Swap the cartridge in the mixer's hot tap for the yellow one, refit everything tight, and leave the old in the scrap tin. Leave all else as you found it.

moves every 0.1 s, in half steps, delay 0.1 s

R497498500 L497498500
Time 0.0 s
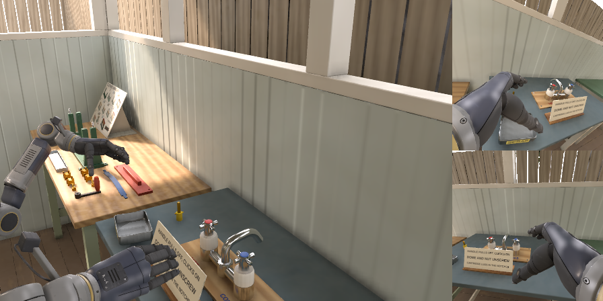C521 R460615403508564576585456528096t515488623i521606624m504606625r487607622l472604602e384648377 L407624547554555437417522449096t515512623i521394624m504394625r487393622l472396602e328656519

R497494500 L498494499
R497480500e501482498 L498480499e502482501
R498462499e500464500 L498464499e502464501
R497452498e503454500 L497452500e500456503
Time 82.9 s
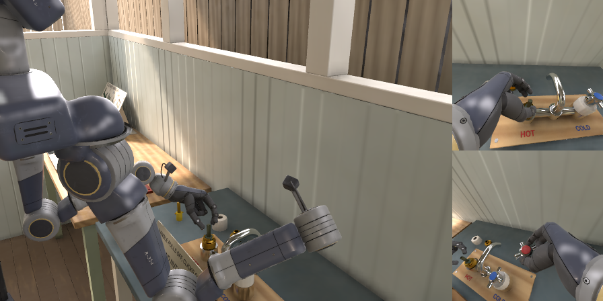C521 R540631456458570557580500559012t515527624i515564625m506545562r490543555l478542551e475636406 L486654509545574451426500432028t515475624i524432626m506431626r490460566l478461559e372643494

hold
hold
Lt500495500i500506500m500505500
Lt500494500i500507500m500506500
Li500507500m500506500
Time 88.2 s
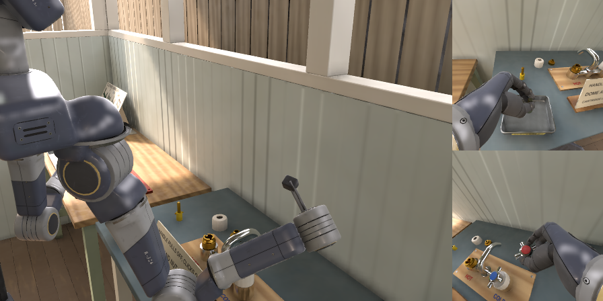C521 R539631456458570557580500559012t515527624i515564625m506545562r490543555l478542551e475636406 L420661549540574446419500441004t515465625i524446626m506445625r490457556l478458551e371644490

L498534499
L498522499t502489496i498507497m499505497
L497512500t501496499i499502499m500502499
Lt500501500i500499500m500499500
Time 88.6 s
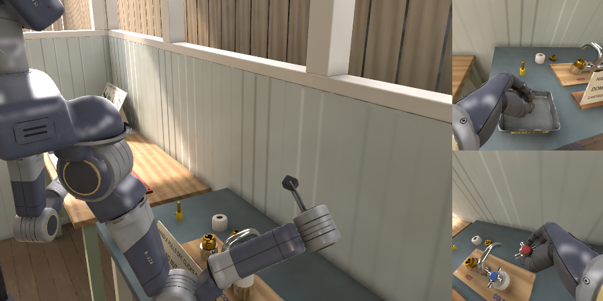C521 R540631456458571557580500559012t515527624i515564625m506545562r490543555l478542551e475636406 L421668549540574446419500441005t515465625i524446626m506445625r490457556l478458551e371644488

Lt500502500i500498500m500497500
Lt499503500i500497500m500496500
Lt500504500i500496500m500495500
Lt500510499i500486499m500489500r500502504l501502504
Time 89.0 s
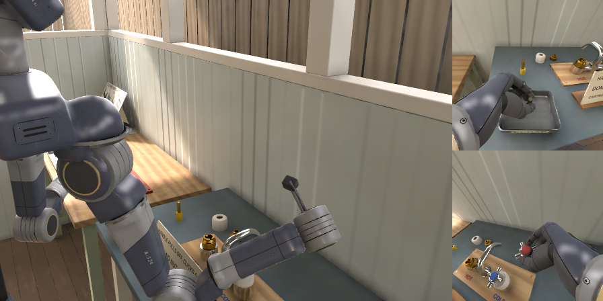C521 R540631456458570557580500559012t515527624i515564625m506545562r490543555l478542551e475636406 L420668549539574446419500441011t515468625i524443626m506442625r490457556l478458551e371644488

Lt500507499m500490500l500501503
Lt500504500i500492500r500502507l501502505
L498498499r500500504l500500503
Lr500500504l500500503
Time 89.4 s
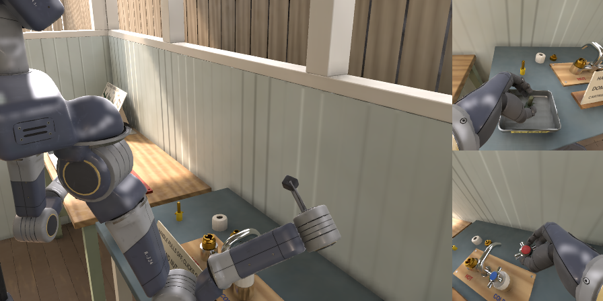C521 R539631456458570557580500559012t515527624i515564625m506545562r490543555l478542551e475636406 L420668549539575446419500441030t515476624i524431626m506431625r490459562l478460556e371644488

Ll500500502
Lr500500502
Lr500500502l501500501
Ll501500501
L497496500r500501501
L496476502l500501501
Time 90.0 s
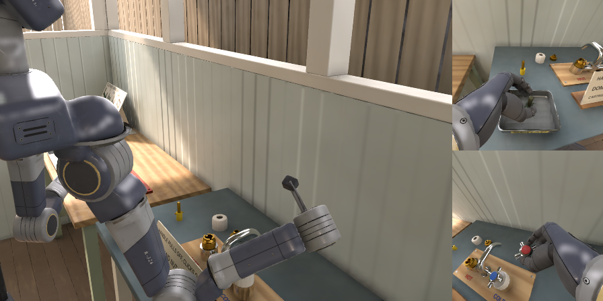C521 R540631456458570557580500559012t515527624i515564625m506545562r490543555l478542551e475636406 L421668549539574446419500441030t515476625i524431626m506431625r490459565l479460559e371644488

L493454505
L494432508
L501418508503502503500
L521420510514504509500e494498542
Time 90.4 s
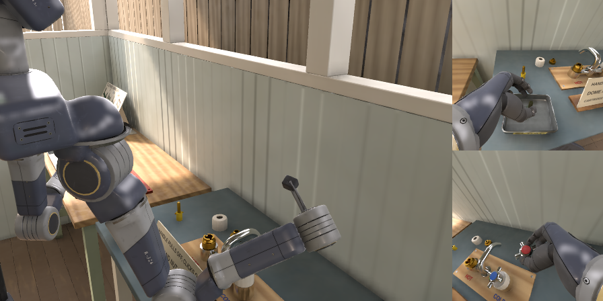C521 R539631456458570557580500559012t515527624i515564625m506545562r490543555l478542551e475636406 L420659550540575446419500441030t515476625i524431626m506431625r490460566l478461560e371644491

L538430511521506515500t500499500i500502500
L549446513527506518500t500494499i499504499m500502500
L559464513529508519500t500498500i500501500
L563480519530506517500
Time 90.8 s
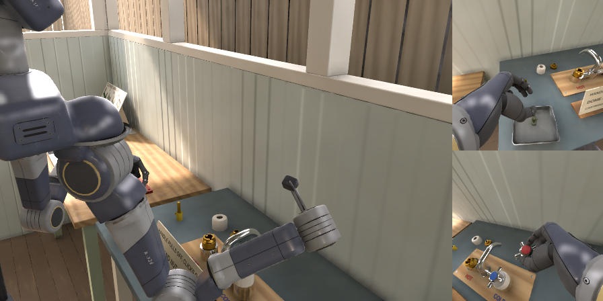C521 R539631456458570557580500559012t515527624i515564625m506545562r490543555l478542551e475636406 L427644553529585457417500444027t515474624i524433626m506431625r490460566l478461560e371643501

L564492523530506517500i500499500
L565500526530508517500
L565502526533508517500
L566506527533506517500
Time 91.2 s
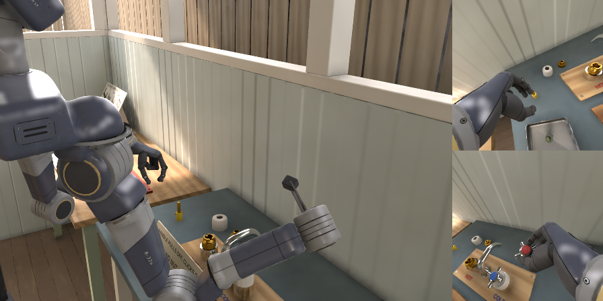C521 R540631456458571557580500559012t515527624i515564625m506545562r490543555l478542551e475636406 L441642559514596477414500449026t515473625i524433625m506433625r490460566l478461560e374640511

L563514527528506516500
L550540521522504511500
L536566517515502507500
L519566508
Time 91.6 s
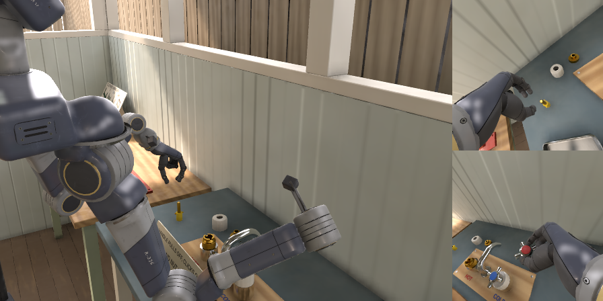C521 R540631456458571557580500559012t515527624i515564625m506545562r490543555l478542551e475636406 L455647566501600497412500453026t515473625i524433625m506433625r490460566l478461560e379638517

L506548502
L499526502501500498500
hold
hold
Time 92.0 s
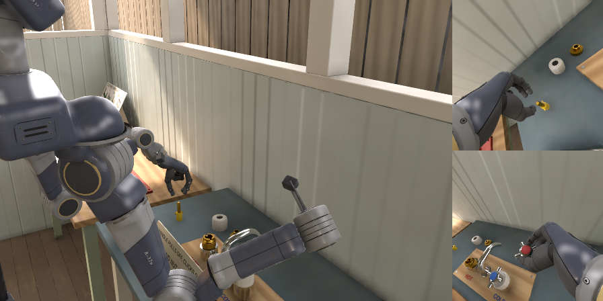C521 R539631455458570557580500559012t515527624i515564625m506545562r490543555l478542551e475636406 L458657567500600500411500454026t515473625i524433625m506433625r490460566l478461560e379639514

hold
L497514497
L497530497
L497540497
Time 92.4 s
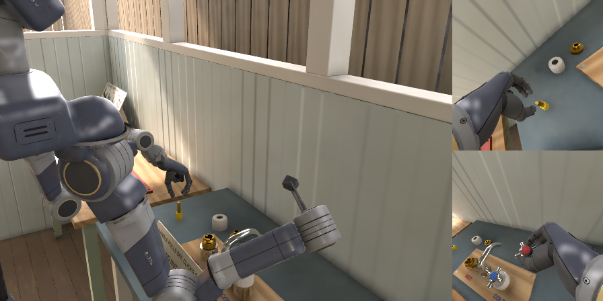C521 R540631456458570557580500559012t515527624i515564625m506545562r490543555l478542551e475636406 L458660567500600500411500454026t515473625i524433625m506433625r490460566l478461560e378639514

L496544499
L496542499
L497534500
L498526499
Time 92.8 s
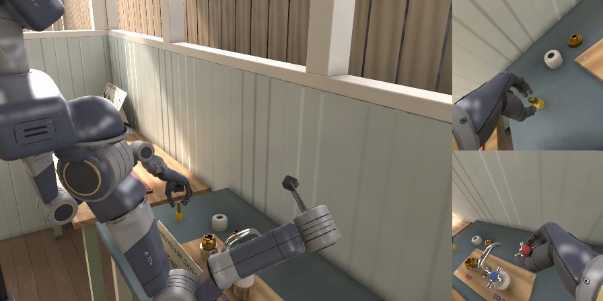C521 R540631455458570557580500559012t515527624i515564625m506545562r490543555l478542551e475636406 L458669567500600500411500454026t515473625i524433625m506433625r490460566l478461560e377640510

L498518499
L498508499
hold
L497500500
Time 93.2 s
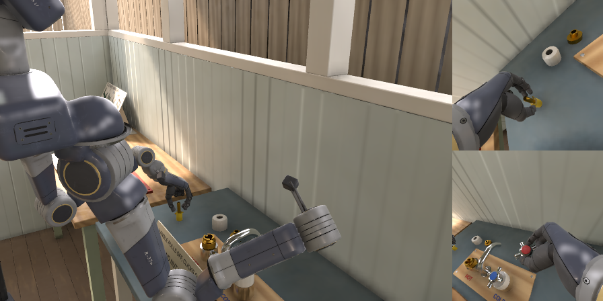C521 R540631456458570557580500559012t515527624i515564625m506545562r490543555l478542551e475636406 L458673567500600500411500454026t515473625i524433625m506433625r490460566l478461560e377641509

Lt500495500i500504500m500504500
Lt500494500i500505500
Li500505500m500505500
Lt500495500i500505500m500505500
Lt500495500i500505500m500505500
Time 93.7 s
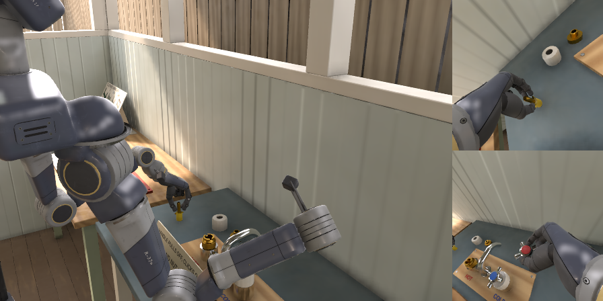C521 R540631456458570557580500559012t515527624i515564625m506545562r490543555l478542551e475636406 L458673567500600500411500454015t515468625i524438625m506438625r490460566l478461560e376641509

Lt500495500i500505500m500505500
Lt500495500i500505500m500505500
Lt500499500i500502500m500505500
Li500500499m500505500
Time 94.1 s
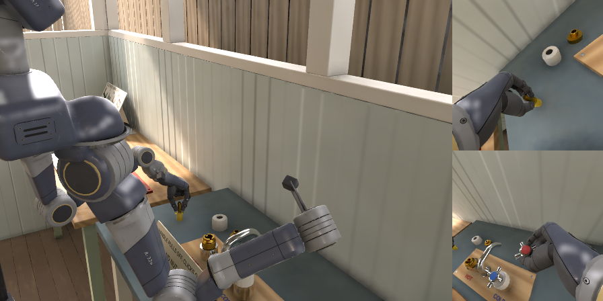C521 R540631456458570557580500559012t515527624i515564625m506545562r490543555l478542551e475636406 L458673567500600500411500454006t515464625i524443626m506444625r490460566l478461560e376641509

Lt500494498i499503499m500501499
Lt501488496i499505498m500501498r500500498l501500499
Lt501487496i499506499m500502498r500500497l501499497
L498496499t501489497i499506498m500504498r500500497
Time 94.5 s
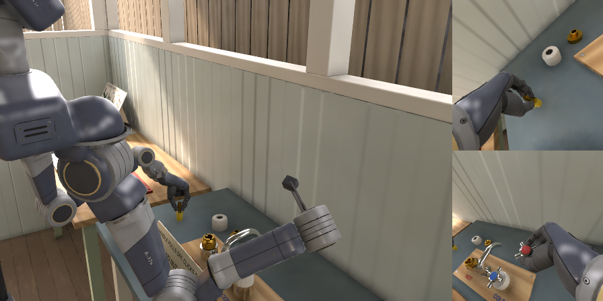C521 R540631456458570557580500559012t515527624i515564625m506545562r490543555l478542551e475636406 L458673567500600500411500454004t515462624i524443625m506444625r490460565l479461559e376641509

L498488499i499507498r500500497l501500497
L497476500m499505498r500500497l501500498
L497458500t502490497r500500497l500500498
L498448499r500500497l500500498
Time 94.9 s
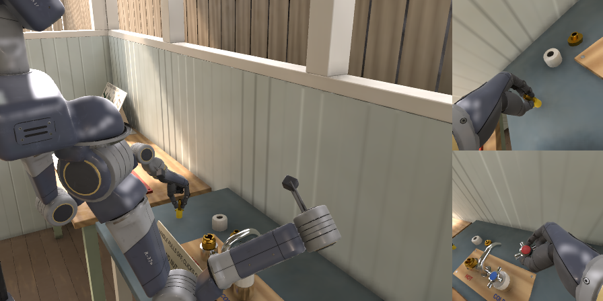C521 R540631456458570557580500559012t515527624i515564625m506545562r490543555l478542551e475636406 L458669567500600500411500454002t514462624i525443626m506445625r490460561l479460555e377641509

L498452499i498507497l500500498
L498464499t502489496i498508497m500502499r500499497l500499498
L497480497l500499498e498494514
Lm500502499
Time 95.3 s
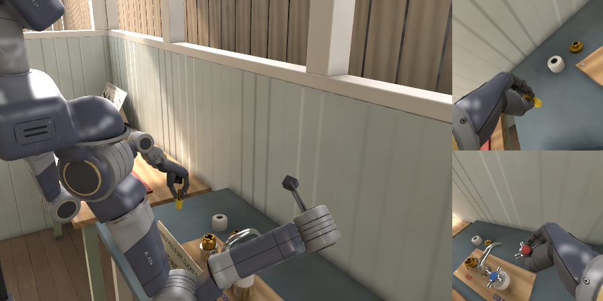C521 R540631456458570557580500559012t515527624i515564625m506545562r490543555l478542551e475636406 L458660567500600500411500454001t514461624i525443626m506446624r490460558l478460553e378639513

Lr500499499l500499499
Li497509497m500503499
L497496500r500499499
L494478498t503489496r499499499
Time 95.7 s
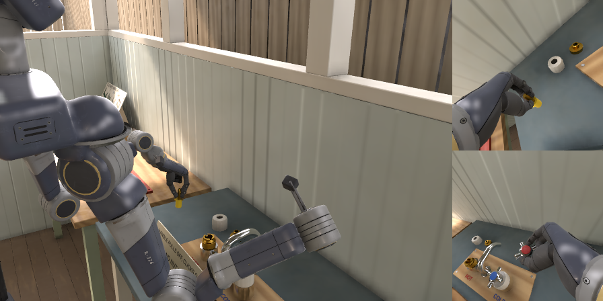C521 R540631456458570557580500559012t515527624i515564625m506545562r490543555l478542551e475636406 L458660567500600500411500454001t514461624i525443626m506446625r490459557l478459551e378639513

L492458494t503488496r499498499
L493438486498504499500i498510496
L496428473498510499500m500503498
L510448454500520500500
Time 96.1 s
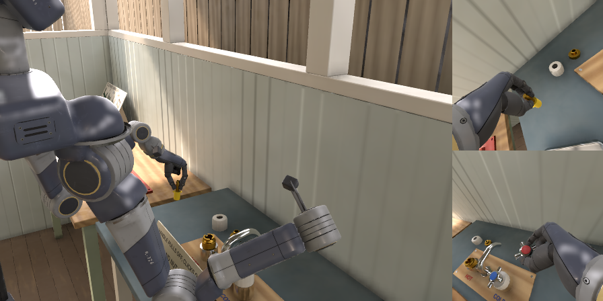C521 R540631456458570557580500559012t515527624i515564625m506545562r490543555l478542551e475636406 L457649565501600500410500456001t514461624i525443626m506447625r490457556l478459551e379638516

L526476438500528500500
L532494430498534499500
L535500430497534497500
L535502430498534499500
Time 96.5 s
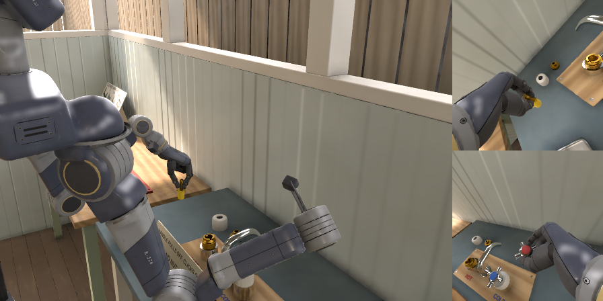C521 R540631455458570557580500559012t515527624i515564625m506545562r490543555l478542551e475636406 L463644551501600500403501477001t514461624i525443626m506447624r490457556l478459551e381637518

L534502432500534497500
L534500432500532497500
L534500432498532499500
L534502432497534497500
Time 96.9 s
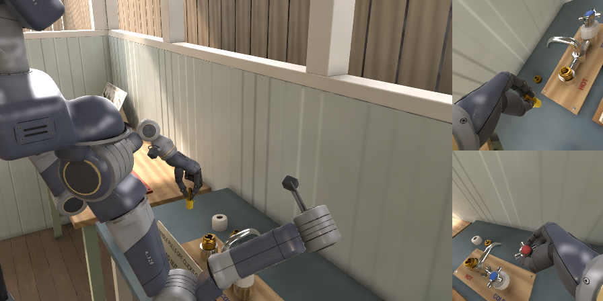C521 R540631456458570557580500559012t515527624i515564625m506545562r490543555l478542551e475636406 L471645536502600499400502502001t514461624i525443626m506447624r490457556l478459551e384637518

L534502432497534497500
L534502432498534499500t504488496i497510496m500502499
L534500432500534497500
L534500432500532497500
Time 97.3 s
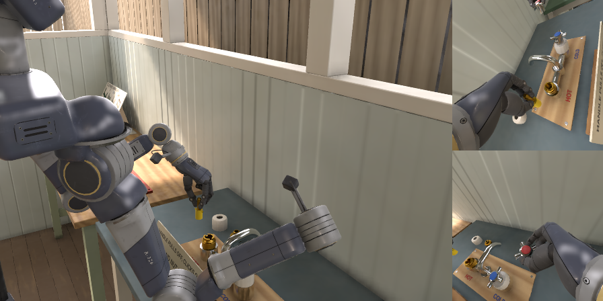C521 R540631455458570557580500559012t515527624i515564625m506545562r490543555l478542551e475636406 L479645521502600497404503528001t514461624i525443626m506447624r490457556l478459551e389635519

L531502438500530497500
L520510454498528499500
L511516475498522499500
L503520490498512499500
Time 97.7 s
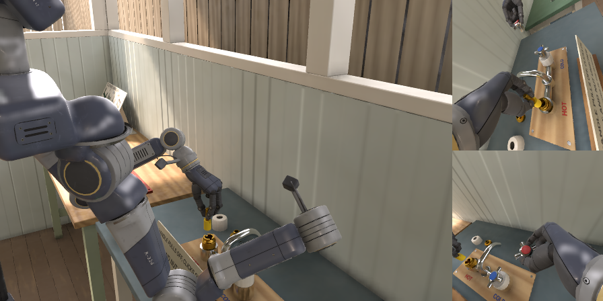C521 R540631455458570557580500559012t515527624i515564625m506545562r490543555l478542551e475636406 L486647509502600496413503549001t515461624i524443626m506447624r490457556l478459551e395632520

L497520497e493502502
L494514500
hold
hold
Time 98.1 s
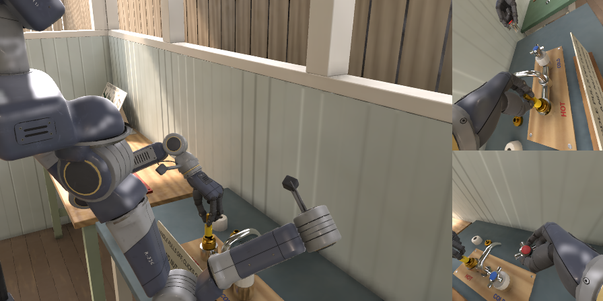C521 R540631455458570557580500559012t515527624i515564625m506545562r490543555l478542551e475636406 L486651508502600496415504552001t515461624i524443626m506447624r490457556l478459551e394632521

hold
Lt504488496i497511496m500501500
L497502500
L497504500
L497508500
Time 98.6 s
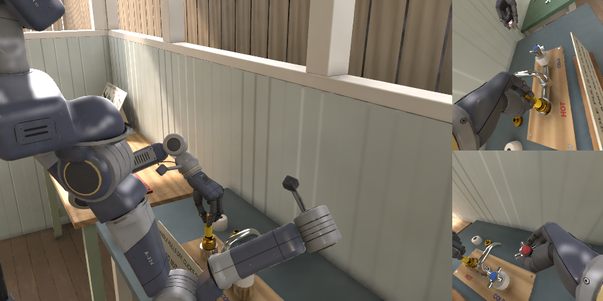C521 R540631455458570557580500559012t515527624i515564625m506545562r490543555l478542551e475636406 L486651508502600496415504552001t515461624i524443626m506447624r490457556l478459551e394633520

L497510500
L497510500
L497510500
L497510500
